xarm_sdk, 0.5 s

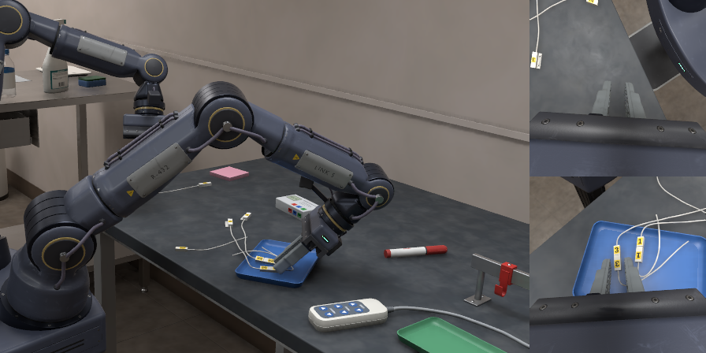R 400 -410 22, -45 53 -72, 76 65 0, 19. L 401 -17 113, -28 -31 -91, -79 62 3, 19. Camera -554 -1197 568, 72 63 -29, 67 -74 4
right.set_servo_cartesian([400.4, -410.0, 22.1, 179.7, -44.1, 130.7])
right.set_gripper_position(145)
left.set_servo_cartesian([401.2, -16.7, 113.0, 177.9, -24.8, -127.3])
left.set_gripper_position(145)

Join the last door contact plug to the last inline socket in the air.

right.set_servo_cartesian([397.2, -408.3, 40.5, 179.3, -42.4, 130.4])
left.set_servo_cartesian([400.5, -5.1, 108.0, 177.6, -25.5, -132.5])
